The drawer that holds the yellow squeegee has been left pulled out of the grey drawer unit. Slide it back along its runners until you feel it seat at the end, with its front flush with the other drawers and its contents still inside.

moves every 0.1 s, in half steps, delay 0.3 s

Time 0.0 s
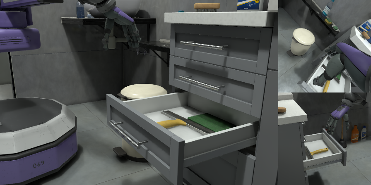C516 R482525482500600500574500567093t515490622i521603619m504605623r487605619l472601598e445476477

hold
R494506489501502499500t500504500i500497501m500496500r500496500l500498501
R483518471503502497500t500507500i500494502m500493500r500493500l500495503
R470532452503504494500t500510500i500491503m500490500r500490500l500493504
R461544436504506493500t500510500i500490503m500489500r500490500l500494503
R453550426505508491500t500511500i500489502m500489500r500489500l501493503
R453550423505508491500t500511500i500489501m500489500r500489500l501492503
R455550425504506493500t500510500i500489501m500489500r500489500l501491503
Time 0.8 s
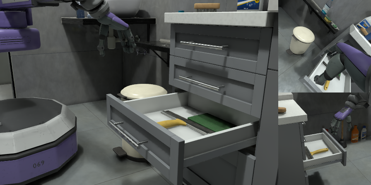C516 R477532472504600503576495565080t515500622i521594622m504595623r488595620l472595602e439483468

R456552426504506493500t500507500i500490500m500489500r500489500l500490503
R456554426504508493500t500506500i500489500m500489500r500489500l500490502
R459556426504508493500t500505500m500495500r500495500l500491502
R462560426504508493500t500506500i500497500m500496500r500496500l500497501
R466564430504506493500t500502500i500499500m500499500l500498501
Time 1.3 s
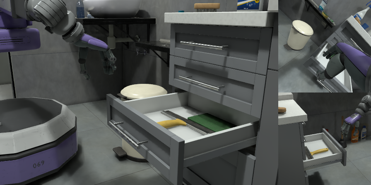C516 R464548449514599508580484558046t515515622i521576623m504576623r488576620l472579607e425498449

R474572433505506494500t500505498i500494499m500495499
R481578437505506494500t500498500i500499500m500499500
R491580444504506493500t500501500i500501500
R502584450504508493500t500502500i500501500m500501500
R515580460504506496500t501515497i500494499m500497499
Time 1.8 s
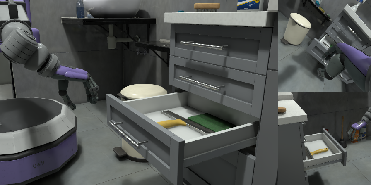C516 R457568431521597513582475552038t515519622i521571623m504572623r488574620l472576607e416517430

R525572469503504497500t500502500i500501500m500501500
R527556481501504496500
R526540491501504496500m500502501
R520524496
hold
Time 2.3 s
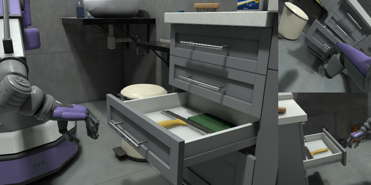C516 R461586422526595515583470548033t515524621i521572623m504573623r488574620l472576607e417538420

hold
hold
hold
hold
R500496503
hold
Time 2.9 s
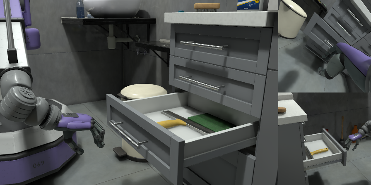C516 R464589422527595515583469547037t515522622i521573623m504574623r488574620l472576607e419541419

hold
R504498501t500501500i500501500m500499499r500499500l500499500
R521498513t500504500i500498500m500495499r500495500l500496500
R541500526t500505500i500496500m500494500r500494500l500495500
R550502531t500505500m500496500r500494500l500493500
R547500529t500504500i500496500m500496500r500494500l500493500
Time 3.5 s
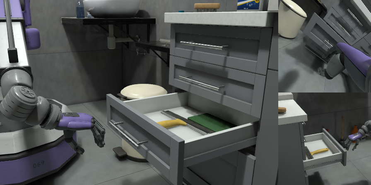C516 R467589424527595515583469547033t515524622i521573623m504571622r488571620l472573608e421541420

R544498526t500504500i500496500m500495500r500494500l500494500
R544500526t500504500i500496500m500496500r500494500l500494500
R545500527t500504500i500496500m500496500r500494500
R551500530t500504500i500496500m500496500r500494500l500496500
R560498535t500504500i500496500m500497501r500494500l501497500
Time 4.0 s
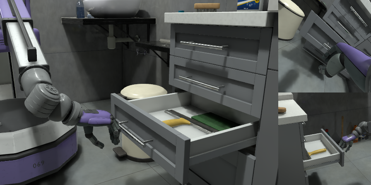C516 R478590430527595515583469547020t515530622i521567623m504563623r488562620l472564608e432541426

R567498539t500504500i500496499m500497501r500494500l501497500
R573498541t500504500i500496499m500496501r500495500l500496500
R575498543t500504500m500496500l500496500
R576498544t500505500i500499500m500496500l500496499
R575498543t500505500i500501500l500496499
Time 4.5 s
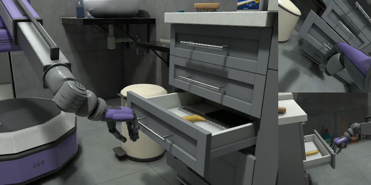C516 R495590439527595515583469547007t515535622i521560622m504555623r488553620l473559608e446541434

R576498541t500505500i500501500
R575498543t500504500i500499500l500500501
R572498540i500500501
R567498539
R557498532i500499500l500499500
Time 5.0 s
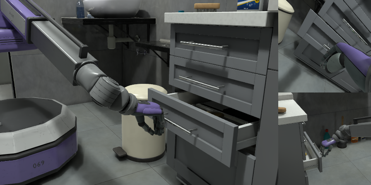C516 R517590452527595515583469547000t516542622i521560622m504550622r488552620l472554607e464542444

R544498526i500495499
R534498519
R526498516i500495499
R519498512i500499500
R513498509t500510496i500496499m500497499
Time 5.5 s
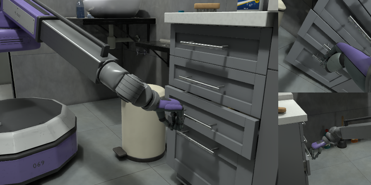C516 R530590459527595515583469547000t516543622i521556621m504551623r488552620l472554607e477542450

R509498505t502521489i499490496m500495497
R504498504t501515494i499493498m500499499
Rt500504499i500499500m500503501
Rt499502499
R500496500
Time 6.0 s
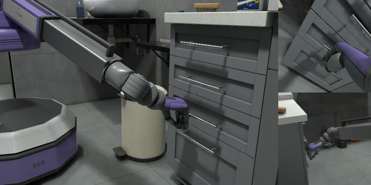C516 R532590460528595515583468546000t516546621i521555621m504546621r488552620l472554607e479542452

R487492494
R467486483
R443480471
R431474463
R433476464
R443480468
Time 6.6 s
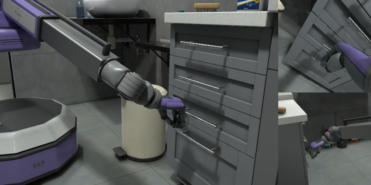C516 R524587456527595515583469547000t516545621i522555621m504549622r488552620l472554607e473540449

R456482477
R468486482
R484492491
hold
hold
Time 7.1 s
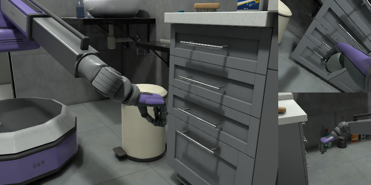C516 R512582449527595515583469547000t516545621i522555621m504549622r488552620l472554607e461535443

R499498501
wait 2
Rt499498501i500503501m499506502r499504501l499504501
Rt499479504i501519503m499522505r498524504l496519501
Rt498459504i501538501m499547503r499540503l497538496
Rt500452500i499538498m500547499r500539500l501538492
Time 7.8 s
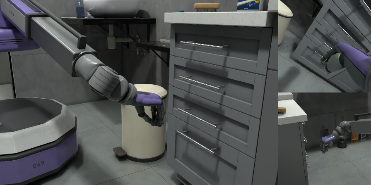C516 R511582449527595515583469547000t516545621i522556621m504550622r487553620l472554607e460535442

Rm501532496r502524498l503527491
Rt501481496i499514496r502514497
Rt501491497m501505498r501511497l501506497
Rt500496498i500505498m500502499
hold
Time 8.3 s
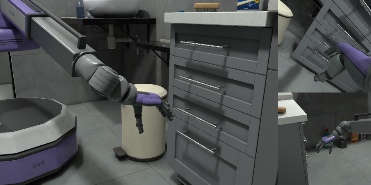C516 R511582449527595515583469547093t515493623i521600620m504603623r488600621l471599600e460535442

Rt499500500
hold
Rr500501500
Rr500499500
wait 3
Rr500501500
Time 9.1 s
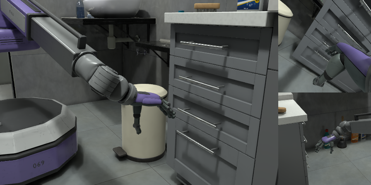C516 R511582449527595515583469547093t515490622i521604619m504605623r488605620l472601599e460535442

hold
hold
hold
hold
Rr500501500
hold
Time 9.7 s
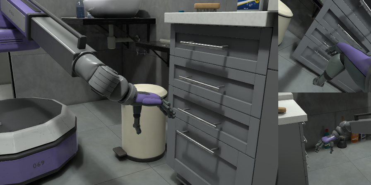C516 R511582449527595515583469547093t515490622i521604619m504605623r488606619l472601599e460535442

done
